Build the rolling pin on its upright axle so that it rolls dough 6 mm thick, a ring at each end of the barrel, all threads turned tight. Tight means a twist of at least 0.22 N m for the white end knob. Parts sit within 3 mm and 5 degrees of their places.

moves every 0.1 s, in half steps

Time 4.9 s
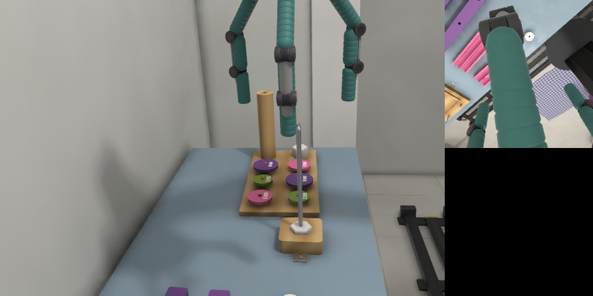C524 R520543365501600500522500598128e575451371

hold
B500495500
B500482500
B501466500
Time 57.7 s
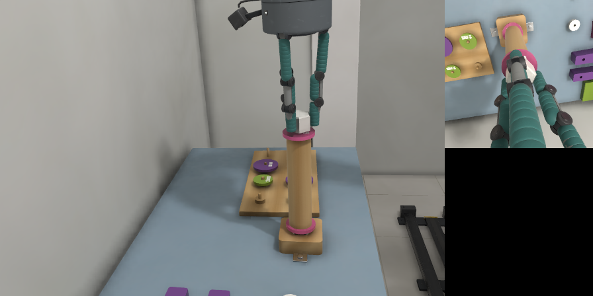C524 R529562411500600500540500408033e577454403

R498502501501500502500
hold
R498502501500500500513
hold
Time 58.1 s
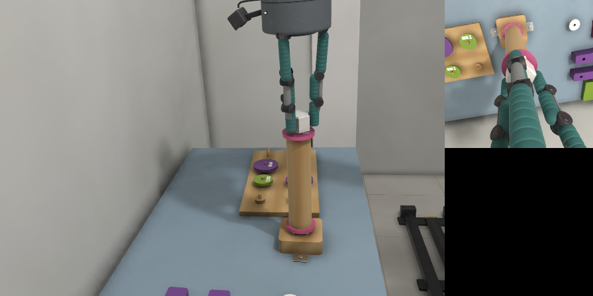C524 R529562411500600499539499408035e576454403

hold
hold
hold
hold
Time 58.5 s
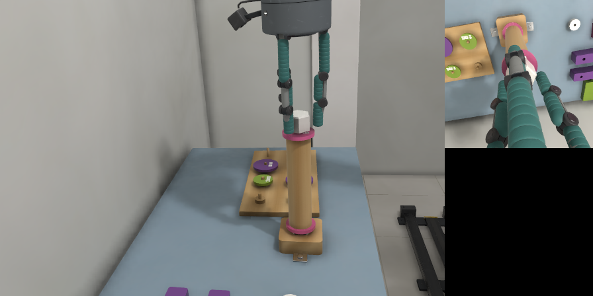C524 R529562411500600499539499408047e576454403

R500500500501492502500
R499500498503462500500
R500500497502428499500
R500500500500404500500
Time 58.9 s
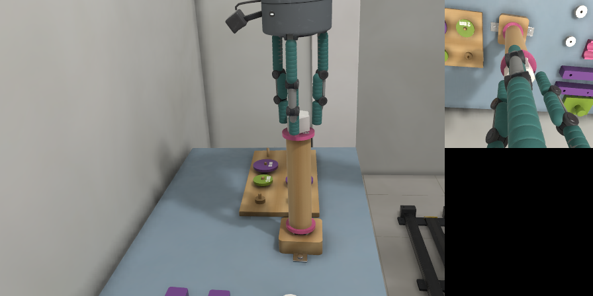C524 R529562410500600500570500428047e576454403

R500500503500394500500
R501500502500390500500
R500500500500390500500
R499500498500388500500
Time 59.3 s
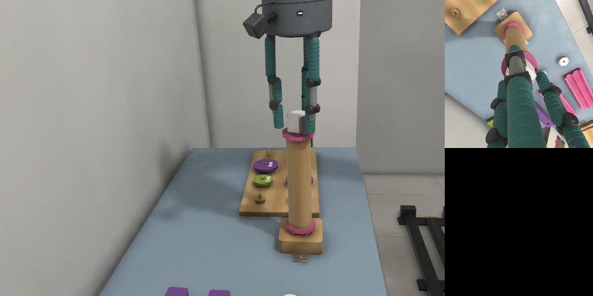C524 R528562411500600500600500502047e577453405

R500500500500388500500
R500500500500388500500
R500500500500390500500
R500500500502388499500
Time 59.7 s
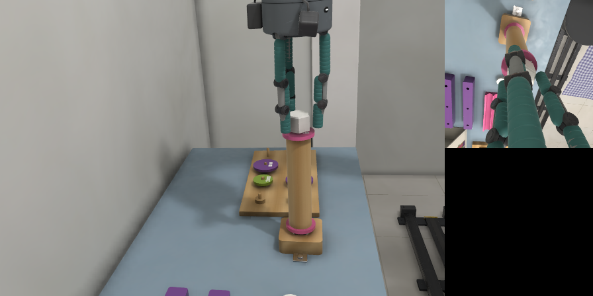C524 R528562411499600500566500575046e577453408

R500500500502388499500
R500500500499388498500
R500502500499388498500
R500502500500390500500
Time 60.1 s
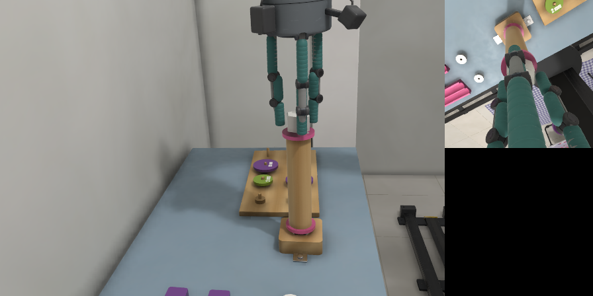C524 R529562411500600500489500599047e576453410

R500500500500390500500
R500498500500388500500
R498500501500388500500
R500500500500388500500
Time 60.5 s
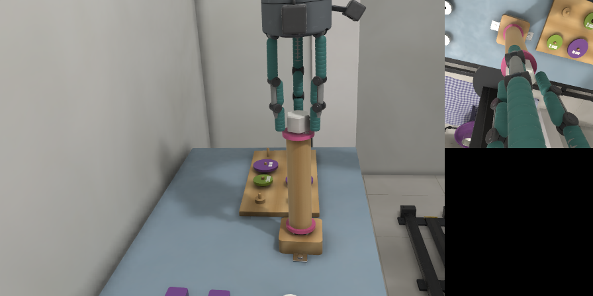C524 R528562411500600500419500559047e577454412

R500500500500388500500
R500500500502388499500
R500500500502390499500
R500500500500388500500
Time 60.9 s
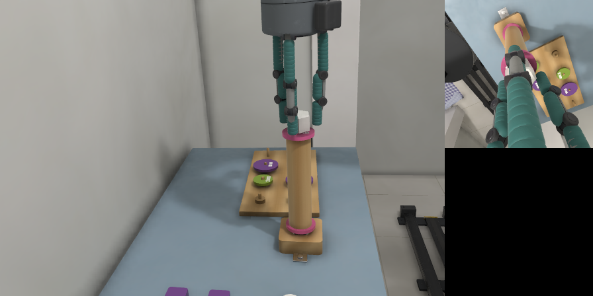C524 R528562411500600500402500480046e577454414

R500500500500390500500
R500500500500398500500
R500500500500412500500
R500500500500448500500
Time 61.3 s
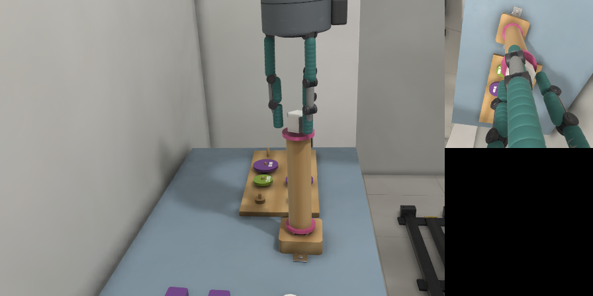C524 R528562411500600500438500422046e577455416

R500500500500482500500
hold
R500500500500500500479
hold
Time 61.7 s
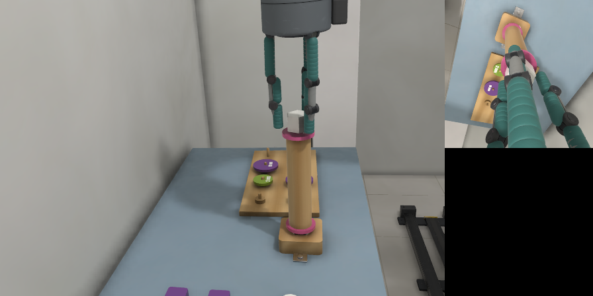C524 R528562411500600500441500420045e577455416

hold
hold
hold
hold
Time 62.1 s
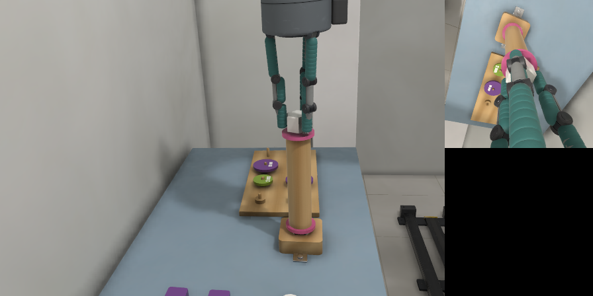C524 R528562411500600500440500420034e577455416

hold
hold
R500500500500506500500
R500500500500538500500
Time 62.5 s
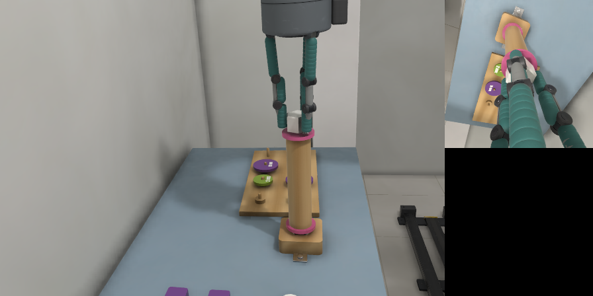C524 R528562411500600500437500423033e577455416

R500500500500572500500
R500500500500596500500
R500500500500606500500
R500500500500610500500
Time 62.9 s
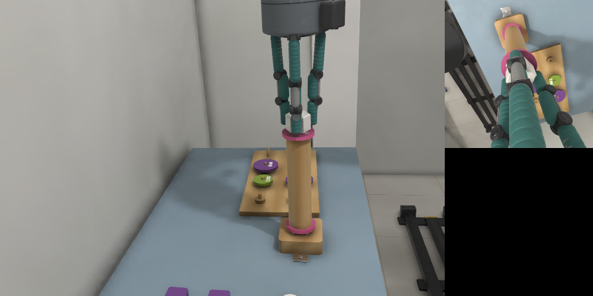C524 R529562411500600500401500484033e577454414

R499500498498612501500
R500500500498612501500
R499500498498610501500
R499500498498612501500
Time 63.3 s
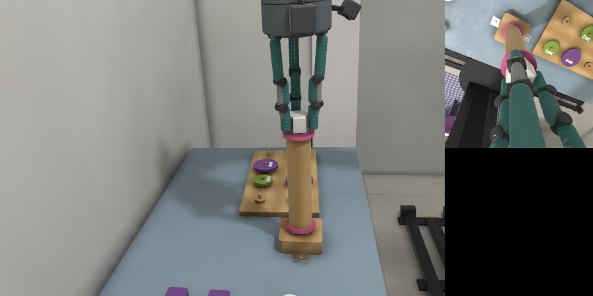C524 R529562411500600501421500561033e577454413

R499500498498612501500
R500500500498612501500
R500500500498612501500
R499500498498612501500
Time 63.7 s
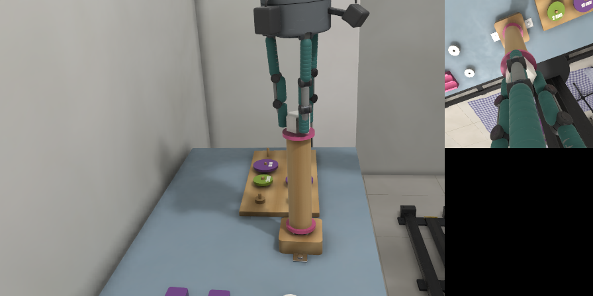C524 R529562411501600500492500600033e576454411

R499500498500612503500
R499500498500614503500
R498500501500612503500
R498500501500610503500
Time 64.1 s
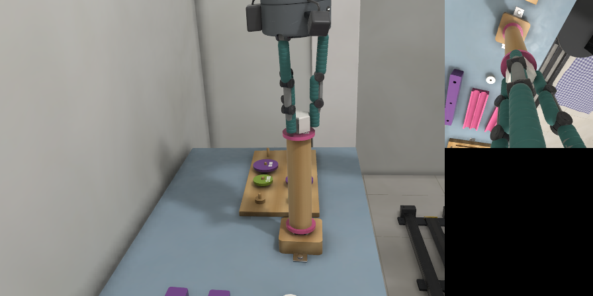C524 R529562411501600500568499573033e576454409

R497500500500612503500
R497500500500614503500
R497500500500614503500
R498500501501612502500
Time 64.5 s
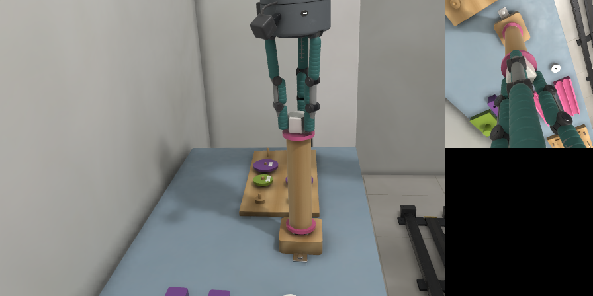C524 R529562411501600500600499498033e576454407

R500500500501610502500
R500500500501612502500
R500500500501610502500
R498500501501602502500
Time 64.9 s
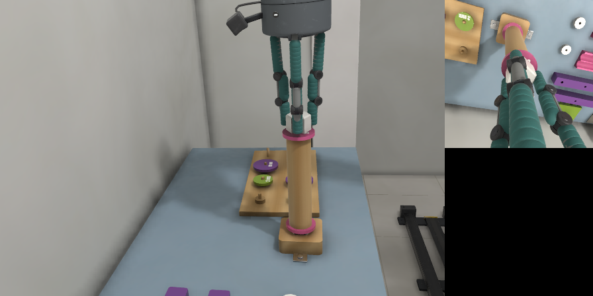C524 R529562411500600499567499426033e576454404

R498500501501588502500
R498500501501552502500
R500500500501518502500
hold
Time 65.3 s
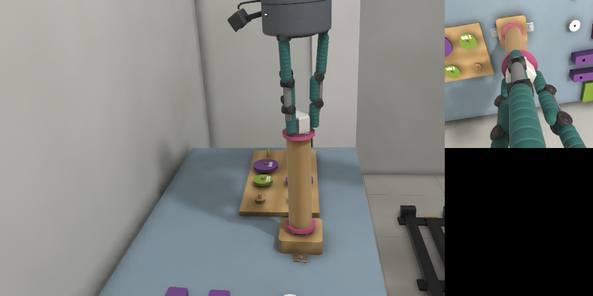C524 R529562411500600500540500408033e576454403

hold
R498500501501500502513
hold
hold
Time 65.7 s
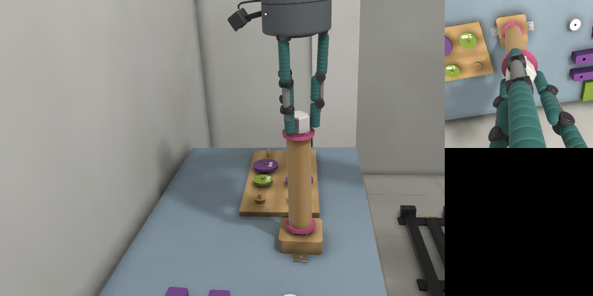C524 R528562411500600500540500408042e576454403

hold
hold
hold
R500500500500480500500
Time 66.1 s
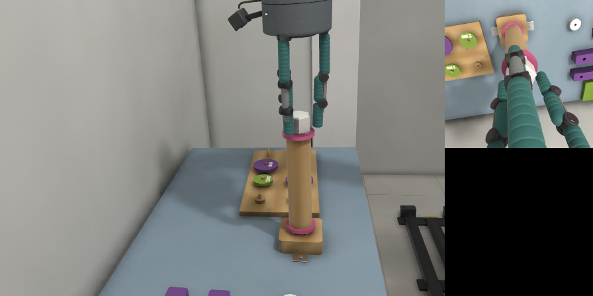C524 R528562411499600500541500409047e577454403

R500500500502446499500
R500502500502416499500
R502502499500398500500
R500500500500390500500
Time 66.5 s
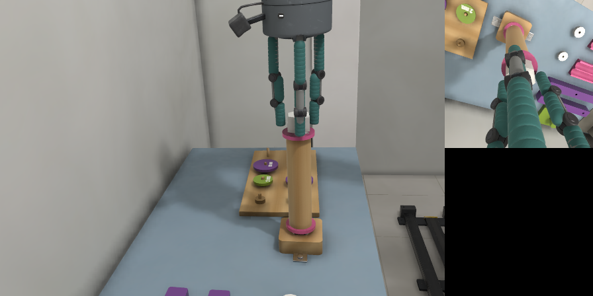C524 R529562411500600500588500452047e576454404

R500498500500388500500
R500500500500388500500
R500500500500388500500
R500500500502390499500
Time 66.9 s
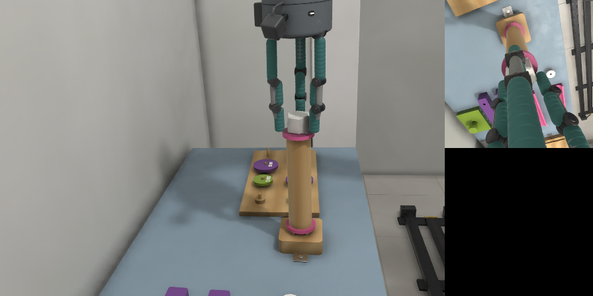C524 R528562411499600500595500532047e576453406

R500500500502388499500
R500500500499388498500
R500500500499388498500
R500500500500390500500
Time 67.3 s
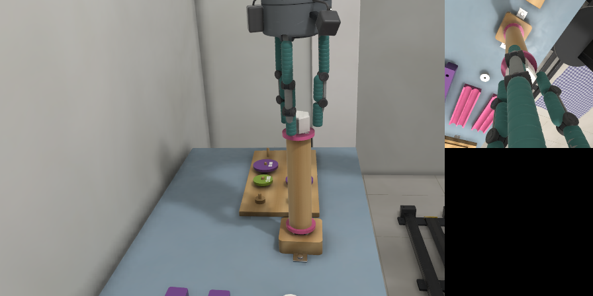C524 R529562411500600500540500592047e576453409

R500500500500388500500
R500500500500388500500
R500500500500388500500
R498500501500388500500
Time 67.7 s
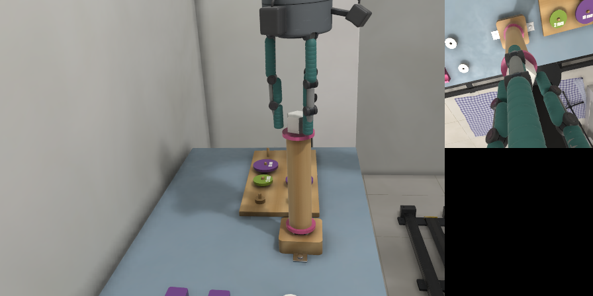C524 R529562411500600500459500591047e577453411

R500500500502390499500
R500500500502388499500
R499500498500390500500
R500500500500388500500
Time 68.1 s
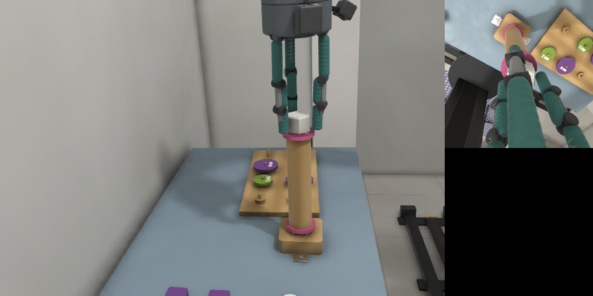C524 R528562411499600500405499531047e577454413

R500500500500390500500
R500500500502390499500
R500500500502390499500
R500500500500392500500
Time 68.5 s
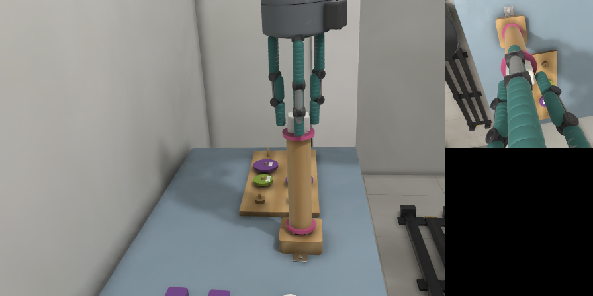C524 R528562411500600500413500451047e577455415

R500500500500402500500
R500500500500428500500
R500500500500466500500
hold
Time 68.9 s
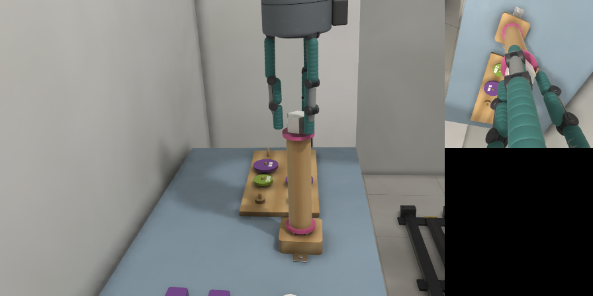C524 R528562411500600500441500419047e577455416

hold
R500500500500502500479
hold
hold
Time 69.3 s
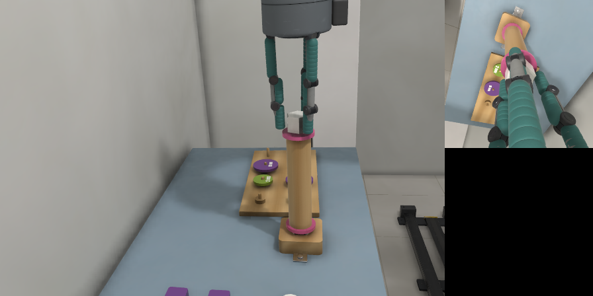C524 R528562411500600500440500420037e577455416

hold
hold
hold
hold
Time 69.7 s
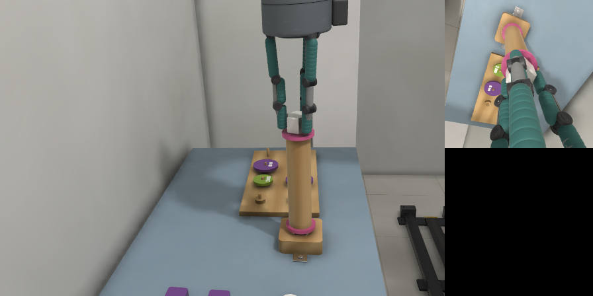C524 R528562411500600500440500420033e577455416

hold
R500500500500520500500
R500500500500554500500
R500500500500584500500
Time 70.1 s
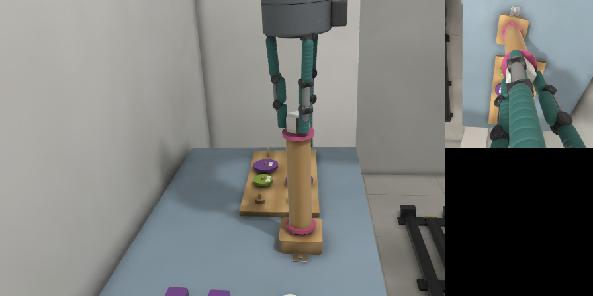C524 R528562411500600500421500438033e577455416

R500500500499602498500
R500500500497610500500
R500500500498612501500
R499500498498612501500
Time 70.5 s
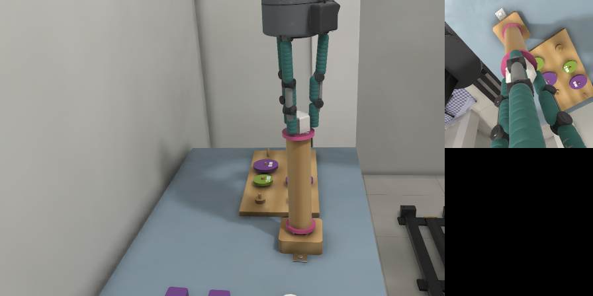C524 R529562411500600501401500515033e577454414

R499500498497612500500
R499500498498612501500
R499500498498612501500
R499500498498610501500
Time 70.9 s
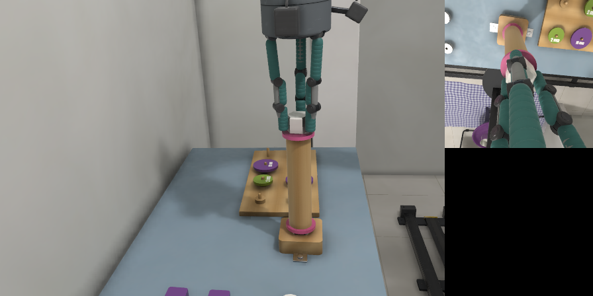C524 R529562411501600501444500583033e576454412

R500500500497612502500
R500500500497612502500
R499500498498612501500
R499500498500612503500
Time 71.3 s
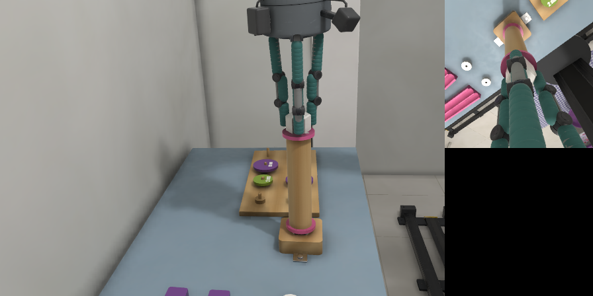C524 R529562411501600500524499597033e576454410

R499500498500610503500
R498500501500610503500
R497500500500612503500
R497500500500612503500
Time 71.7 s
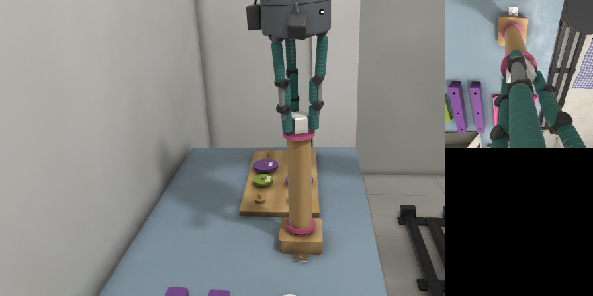C524 R529562411501600500588499548033e576454408

R497500500500612503500
R498500501500610503500
R498500501500612503500
R500500500501612502500
